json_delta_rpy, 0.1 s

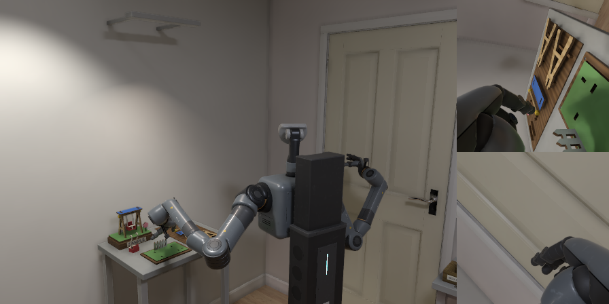R 243 -532 353, 94 35 3, 34 -92 21, 96, tips 17 -13 122, 29 106 124, 6 107 125, -18 107 121. L 413 473 86, 64 16 -75, -34 94 -9, 71, tips 17 13 122, 29 -105 124, 6 -44 75, -13 -40 67. Base. Camera -1169 1048 776, 85 -50 -18, -51 -86 0

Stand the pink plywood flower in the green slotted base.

{"left": {"position": {"x": 10.0, "y": -7.0, "z": -1.2}, "rotation": {"roll": -1.3, "pitch": 0.8, "yaw": 3.1}, "grip": 0.62, "thumb": {"thumb_x": 0.0, "thumb_y": -4.2, "thumb_z": 0.6}, "index": {"index_x": -0.5, "index_y": 4.7, "index_z": 0.1}}}
